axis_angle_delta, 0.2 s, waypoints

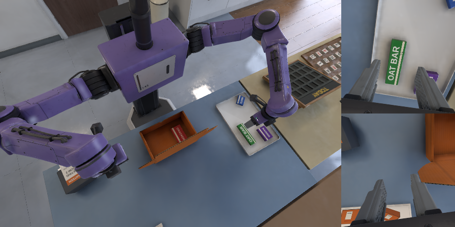R 394 -300 288, -1 -3 -100, 0 100 -3, 40. L 531 314 118, -1 0 -100, 7 100 0, 56. Base. Camera 512 -187 835, -30 23 -93, 53 85 4

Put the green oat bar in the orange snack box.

right position: 0.0 0.0 0.0; rotation: 0.60 -0.80 0.02 0.4
left position: 3.2 -0.6 -5.1; rotation: -0.09 -0.04 1.00 0.5
base: 0.0 0.0 0.0
